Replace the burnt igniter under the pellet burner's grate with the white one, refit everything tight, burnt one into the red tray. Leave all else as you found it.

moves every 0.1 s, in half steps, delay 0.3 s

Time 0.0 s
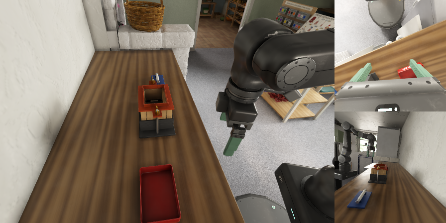C542 R541584321500600500482500402110e628497305

hold
B502497500
B505490500
R500500503 B511480500
B516471500
B521463500
B525455500
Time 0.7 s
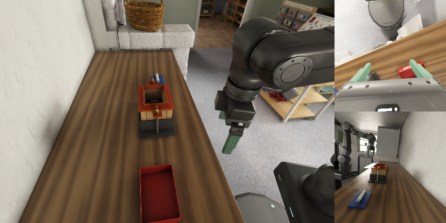C542 R540584324500600501483501402110e626497310

B528450500
B529446499
B530444499
B531443500
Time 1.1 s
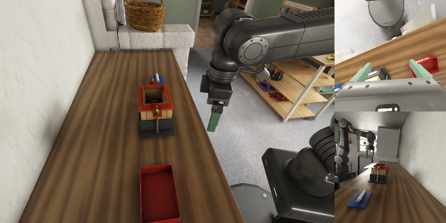C542 R532584346500600500482500402110e619497331

B531445500
B529448500
B527452500
B523458500
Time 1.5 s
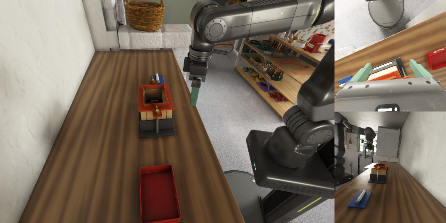C542 R523584373500600500482500402110e610497358

B519466500
B514475500
B509484500
B504493500
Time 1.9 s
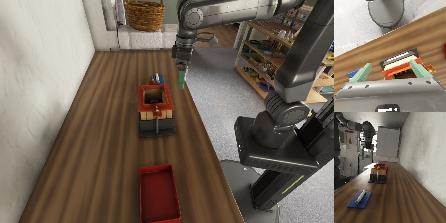C542 R516584394500600500482500402110e603497378

hold
hold
R490490503500514500460 B500500500
R476480509500534500460
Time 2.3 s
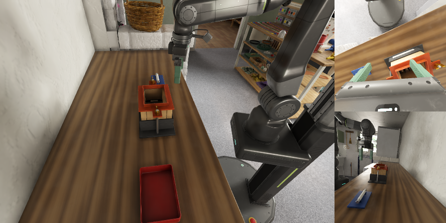C542 R515584398500600500482500402110e602497383

R457486515500560500460
R440500518500580500500
R431508519500590500460
R433510520500592500460
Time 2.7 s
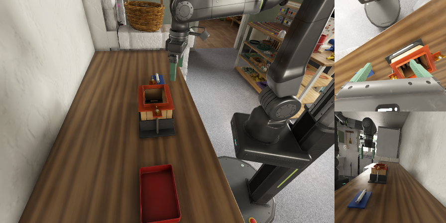C542 R509581400500600500457500410109e597498383

R439514519502586501464
R444518519502578501500
R459522512500558503500
R477524508499536502500
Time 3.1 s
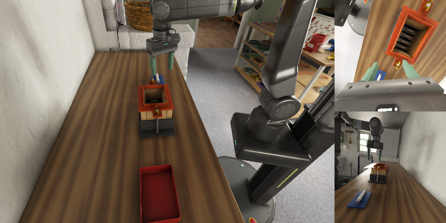C542 R494584404501600500410501456055e582502384

R492518504499518502500
R499514502
R503508500
hold
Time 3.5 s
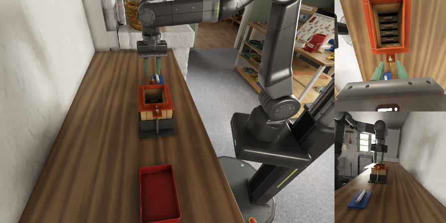C542 R488589406500600500401500487034e574505385

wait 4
R503496500
hold
R503498500
hold
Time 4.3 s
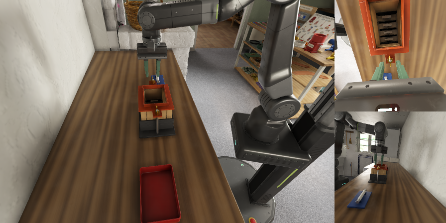C542 R488590406500600500401500486034e574505385

hold
R502514501
R502528501
R502530501501500498500
R503524500
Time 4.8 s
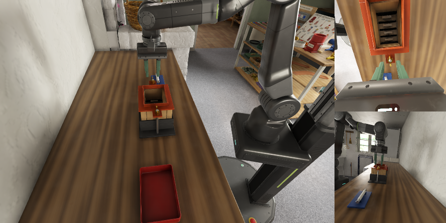C542 R488591406500600500401500486034e574505385

R503512500
hold
hold
R503498500499500502466
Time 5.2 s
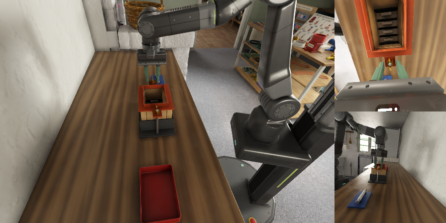C542 R488597406501600500401501486034e572506385

hold
hold
hold
hold
hold
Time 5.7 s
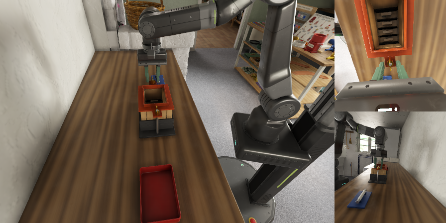C542 R488596406500600500401500486017e572506386

hold
hold
R503500500501462498500
R503500500500422500500
R503500500500410500500
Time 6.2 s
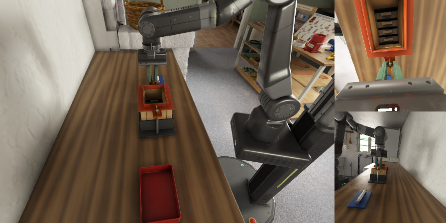C542 R488596406500600500401500486017e572506386

R504498501500408500500
R506498502500408500500
R506498502500414500500
R508500503500448500500
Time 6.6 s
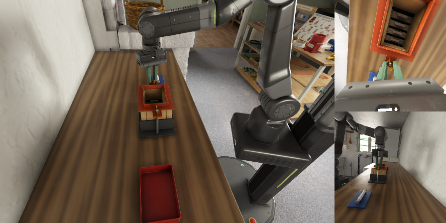C542 R487596406500600500422500437017e572506385

R508500503501482498500
hold
hold
R508500503501500498517
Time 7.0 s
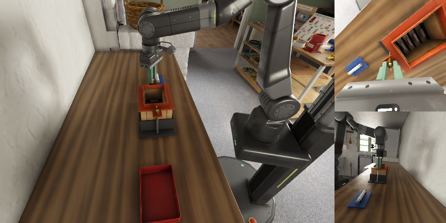C542 R487596406499600500462500408017e573506385

hold
hold
hold
hold
R502498501
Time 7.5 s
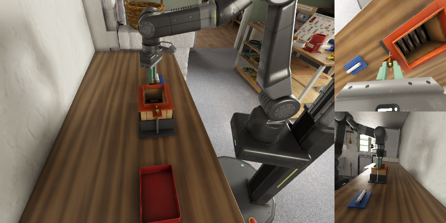C542 R487596406499600500463500407029e573506385

hold
hold
R515490496
R529482494
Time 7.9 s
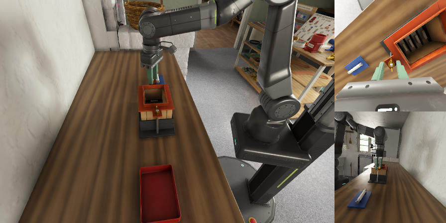C542 R488596406500600500463500407034e573506386

R533484499
R527492507
R521500518500502500500
R515498526500504500500
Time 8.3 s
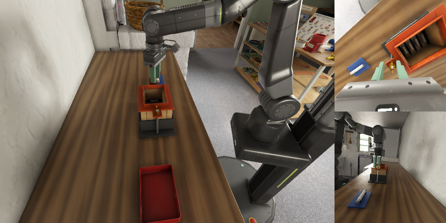C542 R492594406500600501463500407034e577504385

R509498529500504500500
R497498528500504500500
R477500525500504500500
R459500522500504500500
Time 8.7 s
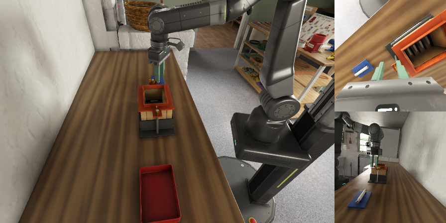C542 R495594410500600500461500408034e579503387

R459500512500504500500
R472498497500504500500
R484496481502504501500
R489496472502504501500
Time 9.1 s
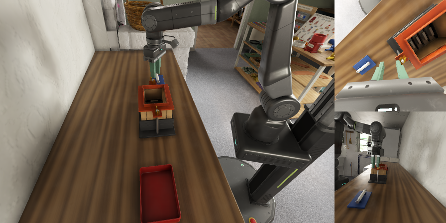C542 R488594415500600500458500409034e572506389

R495498469500504500500
R507500470500504500500
R527500473499504502500
R543498475499504502500
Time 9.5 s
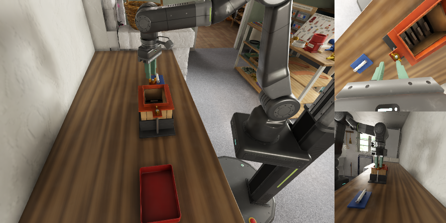C542 R485594410500600501455501411033e571507387

R545496486500504500500
R534498500500504500500
R524500515
R518498526498504499500
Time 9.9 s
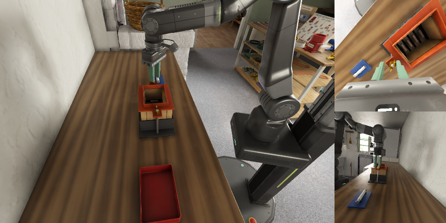C542 R492593405500600501453500412034e578504385

R511498528
R501498528501504498500
R479498529
R463500527500504500500
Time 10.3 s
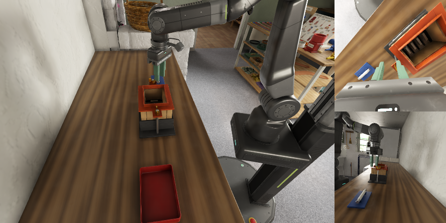C542 R495593409500600500450500413034e580503386

R463500517
R473498500502504501500
R480498483502504501500
R485498474500504503500
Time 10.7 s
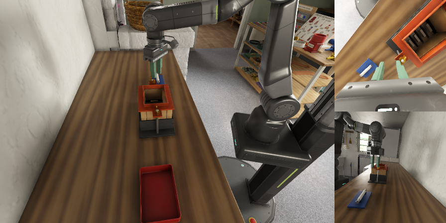C542 R489594415501600500448500415034e573506389

R491498471499504502500
R504498471500504500500
R525498469500504500500
R541498468499504502500
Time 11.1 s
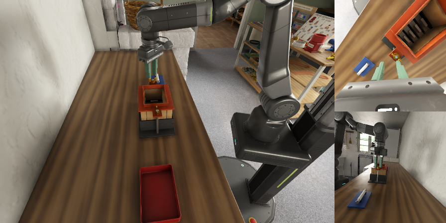C542 R486593410500600500445500416033e571507387

R543498479500504500500
R534496498500504500500
R525498513498504499500
R523498522498504499500
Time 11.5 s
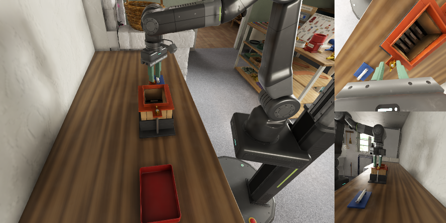C542 R492593405500600501443500418034e578504385

R517498517
hold
hold
hold
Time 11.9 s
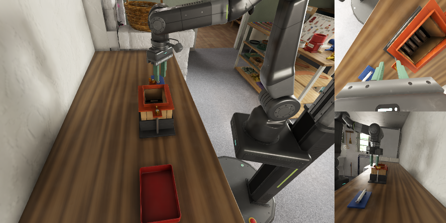C542 R496593408500600500441500419034e581502386

R499500512502502501500
R496498522502504501500
R482498531500504500500
R466500532500504500500
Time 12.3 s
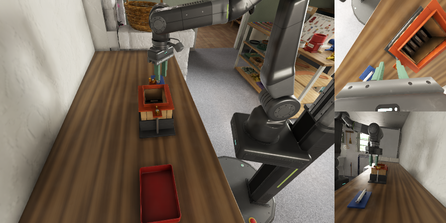C542 R496593409500600500440500420034e580503386

R465500521500504500500
R473500503500504500500
R479498485502504501500
R481498476502504501500
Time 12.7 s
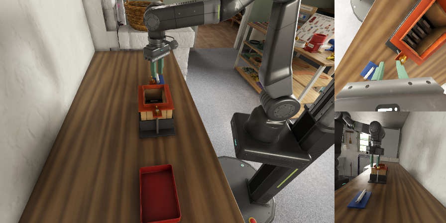C542 R490593415500600500438500421034e574505388

R489498472499504502500
R501498471499504502500
R524498468500504500500
R538498466500504500500
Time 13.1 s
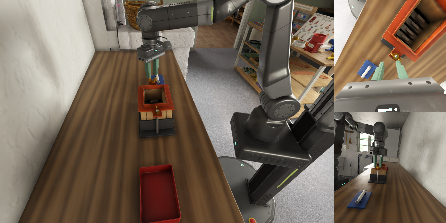C542 R486593411500600500436500423034e571506387

R539498474
R533496492500504500500
R527498510
R523498522500504500500
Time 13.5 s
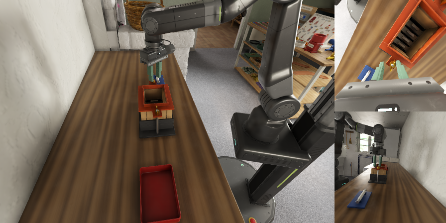C542 R492593404500600501434500425034e578504385

R518500526500504500500
R507498528500504500500
R486498532500504500500
R471498536500504500500
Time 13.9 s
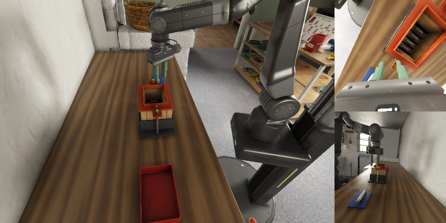C542 R496593408500600500431500427034e581502386

R467500525500504500500
R471500509500504500500
R478498489500504500500
R481498479502504501500
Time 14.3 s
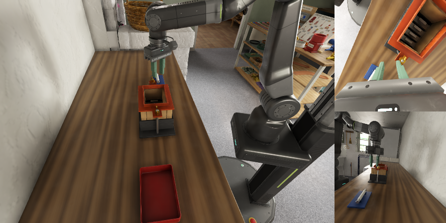C542 R491593414500600500429500429034e575505388

R486498475502504501500
R497498470
R516498465499502502500
R533496462
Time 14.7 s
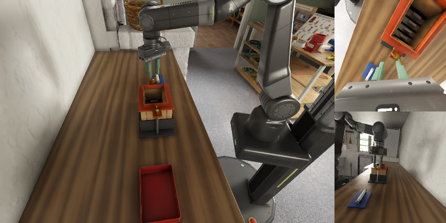C542 R487593411501600501427501431033e572506387

R539498471
R527498490
R492502504
R465504511
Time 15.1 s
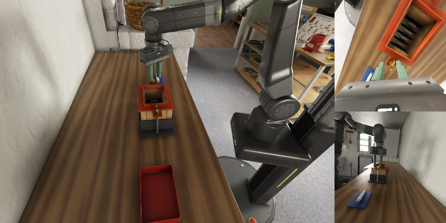C542 R492593404500600500427500432034e578504385

R471510509
R492510501
R503506500
R503504500
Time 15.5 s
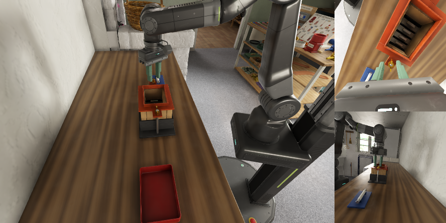C542 R488594405500600500427500432034e574505385

hold
hold
R503498500500500500466
hold
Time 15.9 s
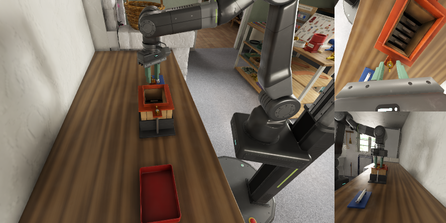C542 R488595405500600500427500432034e573506385

hold
hold
hold
hold
hold
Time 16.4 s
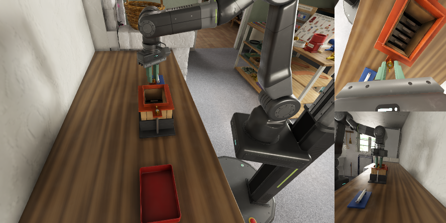C542 R488595405500600500427500432016e573506385

hold
R503496500
R503494500
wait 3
R503474502
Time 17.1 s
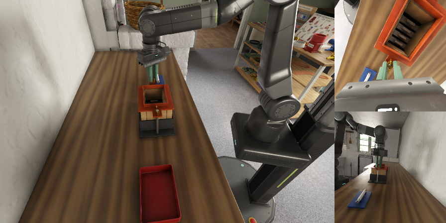C542 R488595405500600500427500432016e573506385

R506452505
R518460516500502500500
R529486531500504500500
R540528544500506500500
R545564550500506500500
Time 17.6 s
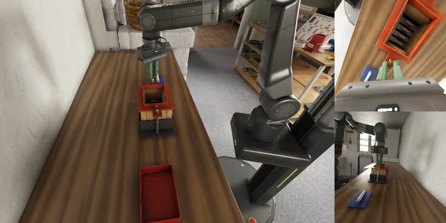C542 R489588407500600500426500432016e576504386

R545582550500506500500
R544586548502506501500
R542590544503506500500
R536588539
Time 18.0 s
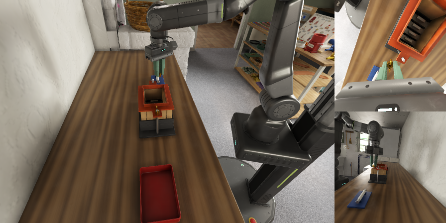C542 R497597416500600500424500435016e578504389

R525574526500502500500
R517554515500502500500
R508534506
R504522501
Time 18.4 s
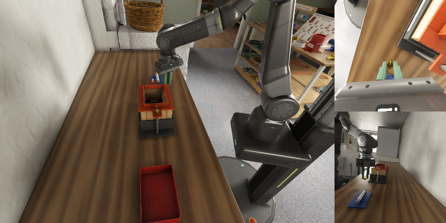C542 R505617425500600500422501438016e573506393

R503510500
hold
hold
R501500498500500500518
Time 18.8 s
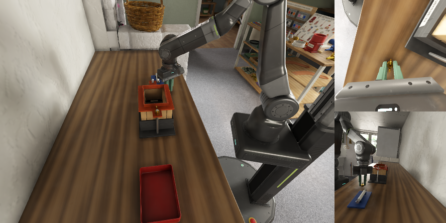C542 R506624427501600500421501439016e571507394

hold
hold
hold
hold
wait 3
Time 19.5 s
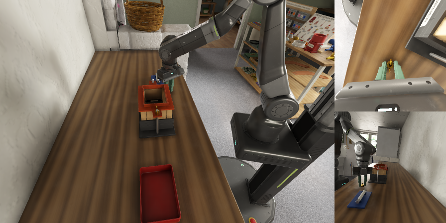C542 R506625427501600500421501439034e570508394

R502474501
R503446500
R502420494500502500500
R499406484500504500500
R496406465500506500500
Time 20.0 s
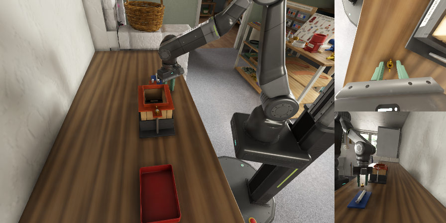C542 R506621427501600500421501439034e574506394

R493416442500512500500
R488434422500516500500
R485450409500518500500
R484458404499520502500
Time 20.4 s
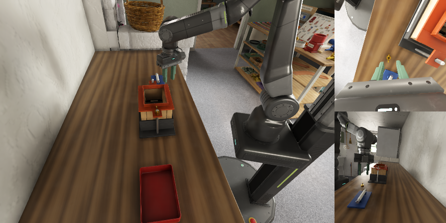C542 R505601421500600500419501442034e584502389

R485462402499520502500
R486462401498520499500
R485462399498520499500
R485462402499522502500
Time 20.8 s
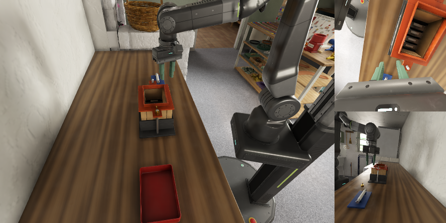C542 R502590401500600501411500454034e588500383

R485464402499522502500
R485466402499520502500
R484474404497520500500
R487502416498518499500
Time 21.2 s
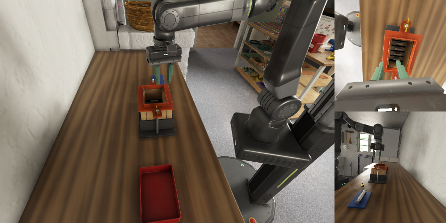C542 R498582379500600501405500470034e588500377

R490534436500514500500
R496548462
R501546486497502500500
R501534498
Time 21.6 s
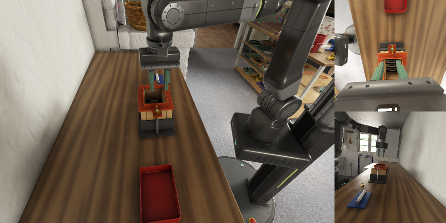C542 R495580359500600501401500483034e584502371

R502522501
R502510501
hold
hold
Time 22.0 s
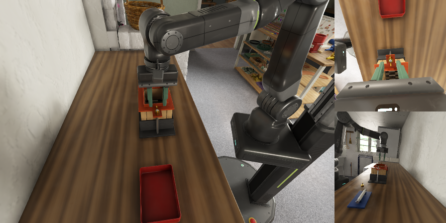C542 R495589355500600500401500485034e582503370

hold
hold
R503498502
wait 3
R503514502500502500500
R502530504502504501500
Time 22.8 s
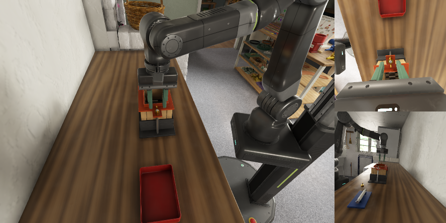C542 R495590356500600500401500485034e582503370

R500530503
R503522500
R503512500
R502502501500500500500
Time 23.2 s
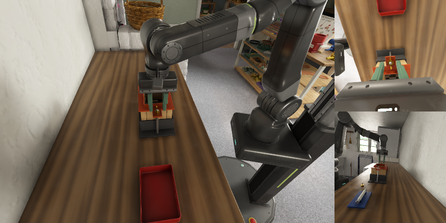C542 R495595356499600500401499487034e581503369

hold
R502498501500500500466
hold
hold
hold
